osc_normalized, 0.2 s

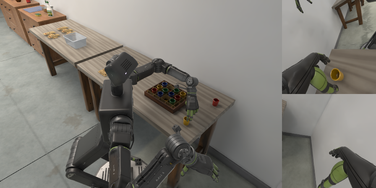R 350 -432 291, 0 0 -100, 100 0 0, 96, tips 15 -12 123, 21 106 124, 4 106 125, -13 107 122, -28 104 102. L 466 99 91, 0 0 -100, 8 100 0, 78, tips 15 0 124, 23 -93 126, 6 -93 125, -10 -40 66, -21 -39 59. Base. Camera 111 -837 1012, 3 79 -62, 100 -5 0

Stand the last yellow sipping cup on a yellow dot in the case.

[0.000, 0.000, 0.000, 0.000, 0.000, 0.000, -1.00, 0.000, 0.000, 0.000, 0.000, 0.000, 0.000, 0.000, 0.000, 0.000, 0.000, 0.000, 0.000, 0.000, 0.000, 0.000, -0.004, 0.003, -0.012, 0.000, 0.000, 0.000, -0.53, 0.000, -0.038, 0.000, -0.001, 0.035, -0.001, 0.000, 0.042, 0.001, 0.000, 0.000, 0.000, 0.000, 0.000, 0.000, 0.000, 0.000, 0.000]
